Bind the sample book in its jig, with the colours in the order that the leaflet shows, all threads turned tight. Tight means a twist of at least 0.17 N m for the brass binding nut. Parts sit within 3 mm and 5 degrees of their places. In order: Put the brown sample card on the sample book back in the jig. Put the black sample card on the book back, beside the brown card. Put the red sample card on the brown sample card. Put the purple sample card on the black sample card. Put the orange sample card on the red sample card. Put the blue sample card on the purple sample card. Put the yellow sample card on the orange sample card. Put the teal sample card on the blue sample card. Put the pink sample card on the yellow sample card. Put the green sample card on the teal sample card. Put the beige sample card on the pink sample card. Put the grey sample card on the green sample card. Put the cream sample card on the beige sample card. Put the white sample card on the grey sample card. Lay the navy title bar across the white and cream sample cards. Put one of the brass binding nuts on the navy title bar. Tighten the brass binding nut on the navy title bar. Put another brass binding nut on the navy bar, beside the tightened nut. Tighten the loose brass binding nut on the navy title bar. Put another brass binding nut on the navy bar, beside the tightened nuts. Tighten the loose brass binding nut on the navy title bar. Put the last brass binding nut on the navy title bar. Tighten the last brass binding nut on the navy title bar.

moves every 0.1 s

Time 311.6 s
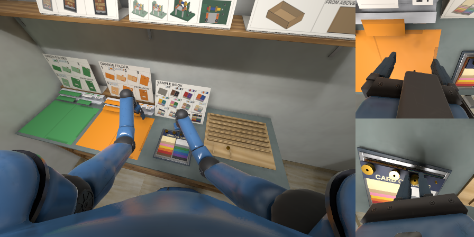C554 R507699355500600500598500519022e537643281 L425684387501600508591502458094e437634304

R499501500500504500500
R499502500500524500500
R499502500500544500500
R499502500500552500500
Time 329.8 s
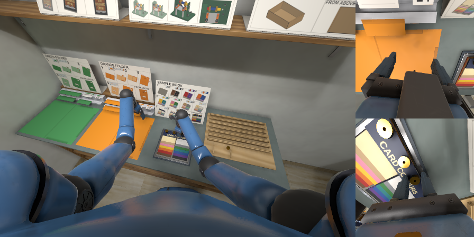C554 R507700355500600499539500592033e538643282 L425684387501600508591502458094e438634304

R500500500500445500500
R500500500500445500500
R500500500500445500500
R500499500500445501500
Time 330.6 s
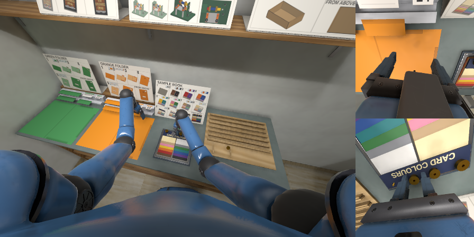C554 R507700355500600500404500527033e538643282 L425684387501600508591502458094e438634304

R500500500500445500500
R500500500500445500500
R500499500500446500500
R500499500500446500500
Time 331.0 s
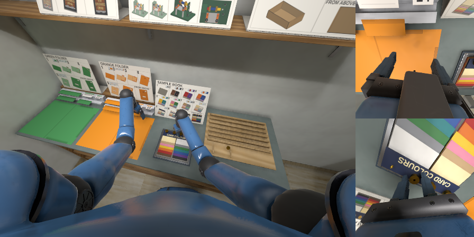C554 R507700355500600500415500447033e538643282 L425684387501600508591502458094e438634304

R500500500500445500500
R500500500500445500500
R500500499500445500500
R500500499500446500500
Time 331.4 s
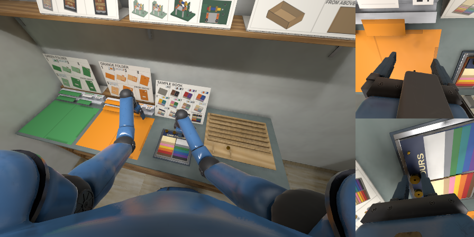C554 R507700355500600500474500403033e538643282 L425684387501600508591502458094e438634304

R500500500500446500500
R500499500500445500500
R500499500500445500500
R500500500500446500500
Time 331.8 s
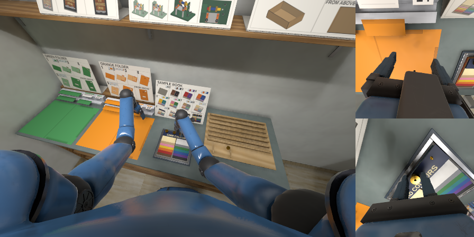C554 R507700355500600500563500423033e537643282 L425684387501600508591502458094e438634304

R500500500500446500500
R500500500500445500500
R500499499500457500479
R500499499500480500500
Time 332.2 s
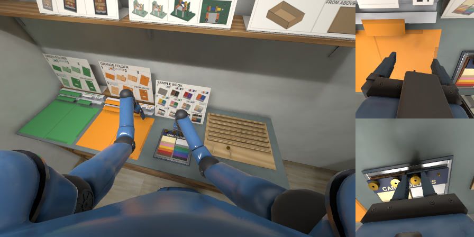C554 R507700355501600500598500481033e537643282 L425684387501600508591502458094e438634304

hold
hold
hold
hold
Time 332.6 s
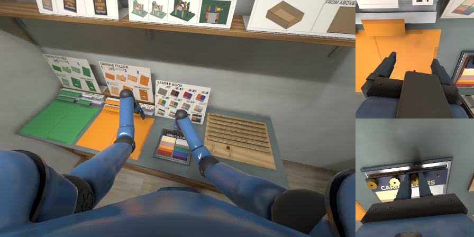C554 R507700355501600500598499482022e537643282 L425684387501600508591502458094e437634304

R499500500500513501500
R499500500500535501500
R499500500500550500500
R499500500500555500500
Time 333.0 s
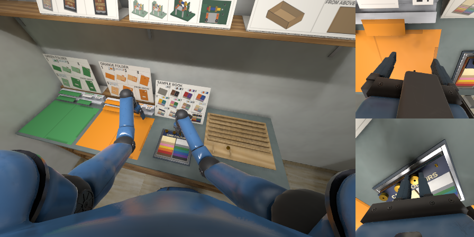C554 R507700355500600500581500441022e537643282 L425684387501600508591502458094e438634304

R499500500500556500500
R499500500500556500500
R499500501500555500500
R499500501500555500500
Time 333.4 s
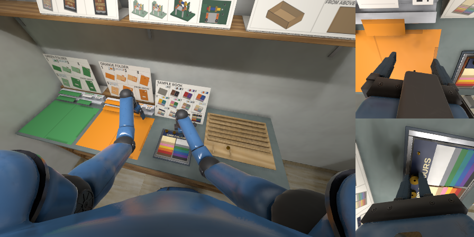C554 R507700355500600500509500400022e537643282 L425684387501600508591502458094e437634304

R499500501500556500500
R499500501500556499500
R499500501500555499500
R499500501500555500500
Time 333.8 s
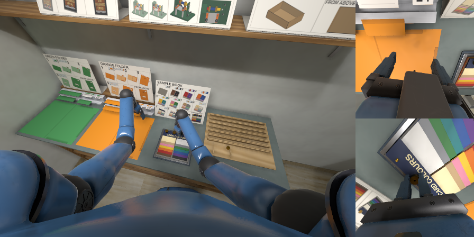C554 R507700355500600499424500434022e537643282 L425684387501600508591502458094e437634304

R499500501501556500500
R499500501501556500500
R499500501500556500500
R499500501500556500500
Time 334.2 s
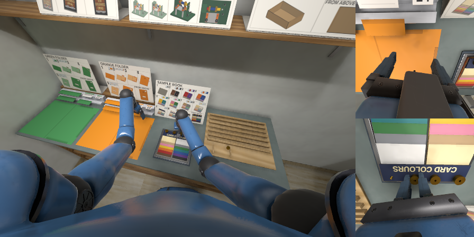C554 R507700355500600500401500514022e537643282 L425684387501600508591502458094e437634304

R499500501500555500500
R499500501500555500500
R499500501500556499500
R499500501500556499500
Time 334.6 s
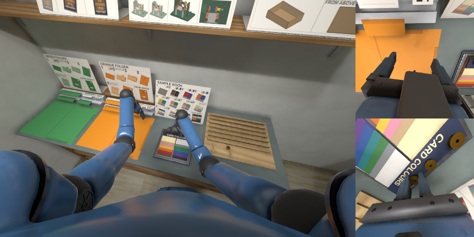C554 R507700355500600500436500577022e537643282 L425684387501600508591502458094e437634304

R499500501500555500500
R499500501500556500500
R499500501500556500500
R499500501500555500500
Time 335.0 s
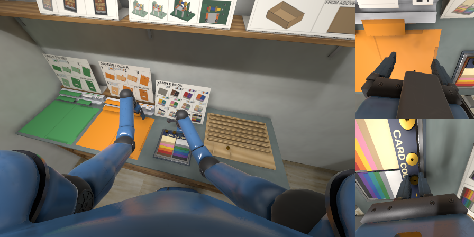C554 R507700355500600500525500597022e537643282 L425684387501600508591502458094e437634304

R499501501500556499500
R499501501500556499500
R499501501500543500500
R499500500500520500500
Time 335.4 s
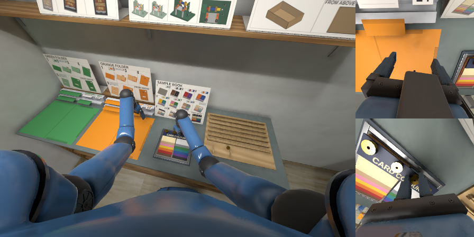C554 R507700355500600500579500561022e537643282 L425684387501600508591502458094e437634304

hold
R499500500500501500500
hold
R499500501500501500511
hold
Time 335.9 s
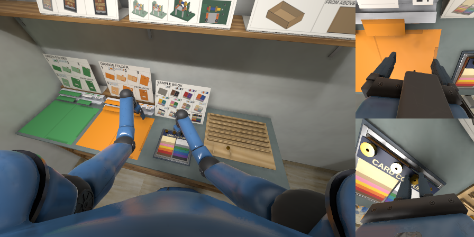C554 R507700355500600499582500557022e537643282 L425684387501600508591502458094e437634304

hold
hold
hold
R500500499
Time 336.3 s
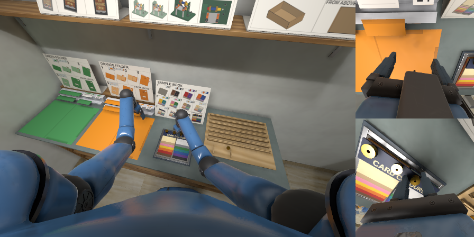C554 R507700355500600499582500557033e538643282 L425684387501600508591502458094e438634304

R501500499501488500500
R501500499500467500500
R500500500500454500500
R500499500500450500500
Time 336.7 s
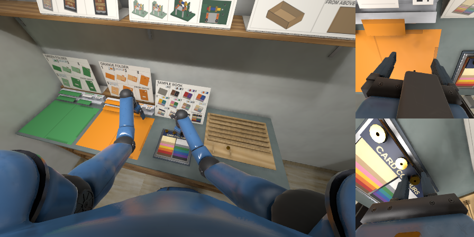C554 R507700355500600500551500586033e537643282 L425684387501600508591502458094e438634304

R500499500500449500500
R500500500500449500500
R500500500500449500500
R500500499500449500500
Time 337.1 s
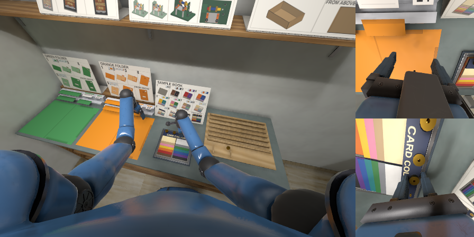C554 R507700355500600500475500597033e538643281 L425684387501600508591502458094e438634304

R500499500500450500500
R500499500499450500500
R500499500499449500500
R500500500500449501500
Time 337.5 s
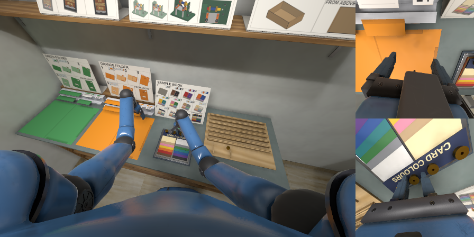C554 R507700355500600500414501551033e537643282 L425684387501600508591502458094e438634304

R500500500500449501500
R500500499500449500500
R500499499500449500500
R500499500500450500500
